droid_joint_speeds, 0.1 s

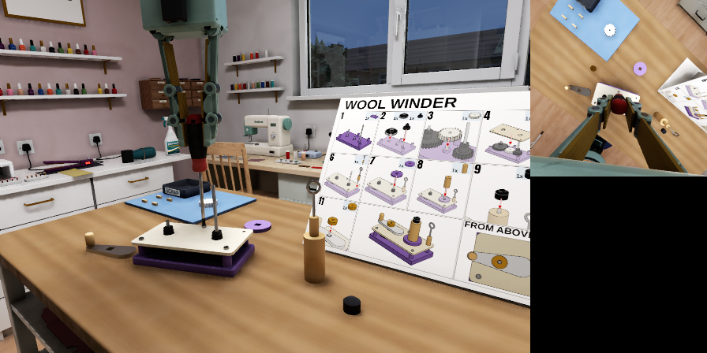R joints -10 26 117 0 37 -12, 667 108 219, 0 0 -100, 37 -93 0, 31. Torso joints 160. Base. Camera 208 -296 270, 84 49 -22, 50 -87 -4

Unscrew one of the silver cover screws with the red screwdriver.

[-0.01, 0.02, -0.04, -0.02, 0.09, -1.49, 1.00, 0.000, 0.000, 0.000, 0.00]
